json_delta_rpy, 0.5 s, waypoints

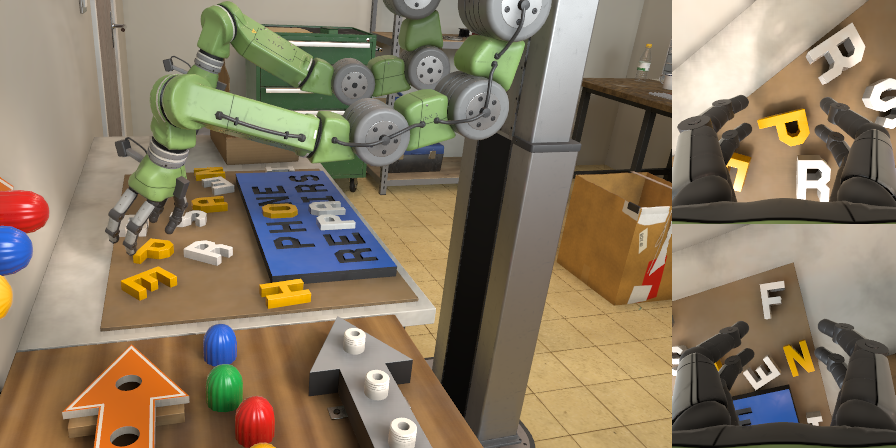R 578 -250 942, 37 -3 -93, -24 -97 -6, 77, tips 18 -47 147, 18 46 147, -18 46 147, -18 -46 147. L 660 138 869, 29 -24 -93, -63 -78 0, 79, tips 18 48 147, 18 -48 147, -18 -48 146, -18 47 147. Base. Camera 610 1105 1292, -26 -88 -39, -96 26 6

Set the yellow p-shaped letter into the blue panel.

{"right": {"position": {"x": -0.2, "y": 0.1, "z": 0.2}, "thumb": {"thumb_x": 0.0, "thumb_y": 0.2, "thumb_z": 0.0}, "index": {"index_x": 0.0, "index_y": 0.4, "index_z": 0.2}, "middle": {"middle_x": 0.0, "middle_y": 0.4, "middle_z": 0.2}, "ring": {"ring_x": 0.0, "ring_y": -0.4, "ring_z": 0.2}}, "left": {"position": {"x": -0.4, "y": 0.1, "z": -18.0}, "rotation": {"roll": 0.0, "pitch": 0.0, "yaw": -0.4}, "grip": 0.54, "thumb": {"thumb_x": 0.0, "thumb_y": -5.3, "thumb_z": 0.0}, "index": {"index_x": 0.0, "index_y": 6.3, "index_z": 0.0}, "middle": {"middle_x": 0.0, "middle_y": 6.3, "middle_z": 0.0}, "ring": {"ring_x": 0.0, "ring_y": -6.1, "ring_z": 0.0}}}
